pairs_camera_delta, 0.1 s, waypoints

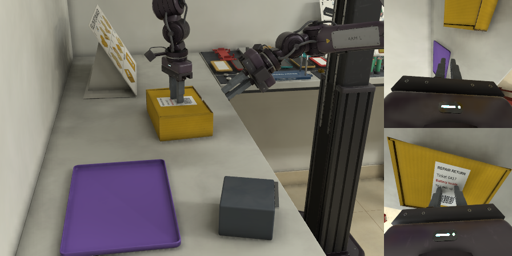R -47 -96 1432, -1 91 42, -52 -36 77, 31. L 99 -98 1245, -80 60 6, 55 69 47, 12. Base. Camera 594, 0 -91 -42

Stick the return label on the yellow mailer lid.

R: position x=+30 y=-9 z=+7 rotation rx=-0.4 ry=+0.2 rz=-0.6 grip=-1 | L: position x=-1 y=+1 z=+0 rotation rx=-0.1 ry=-0.1 rz=+0.0 | base forward=+0 left=+0 turn_left=+0.0
